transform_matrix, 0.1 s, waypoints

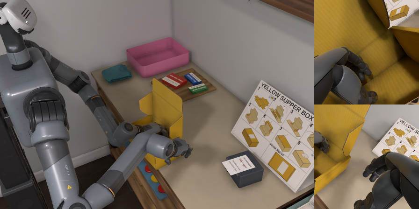R 472 -264 160, 2 19 -98, 95 31 8, 52, tips 17 12 123, 27 81 125, 6 81 124, -16 81 120. L 523 -35 36, 37 5 -93, -92 -12 -38, 35, tips 17 -21 124, 26 -72 125, 6 -72 125, -15 -72 121. Base. Camera 38 -1065 1123, 34 72 -61, 88 -46 -6
right matrix: -0.318 0.948 0.023 0.472 0.931 0.308 0.194 -0.264 0.177 0.083 -0.981 0.160; gripper: 0.052; thumb: 0.017 0.012 0.123; index: 0.027 0.081 0.125; middle: 0.006 0.081 0.124; ring: -0.016 0.081 0.120
left matrix: 0.133 -0.917 0.375 0.523 -0.991 -0.123 0.050 -0.035 0.000 -0.378 -0.926 0.036; gripper: 0.035; thumb: 0.017 -0.021 0.124; index: 0.026 -0.072 0.125; middle: 0.006 -0.072 0.125; ring: -0.015 -0.072 0.121
base: 0.000 0.000 0.000

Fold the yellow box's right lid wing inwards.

right matrix: -0.318 0.948 0.022 0.472 0.932 0.308 0.194 -0.264 0.177 0.082 -0.981 0.160; gripper: 0.053; index: 0.026 0.081 0.124; middle: 0.006 0.082 0.124; ring: -0.016 0.082 0.121
left matrix: 0.123 -0.940 0.319 0.547 -0.992 -0.116 0.039 -0.034 0.000 -0.321 -0.947 0.035; index: 0.026 -0.073 0.125; middle: 0.006 -0.073 0.125
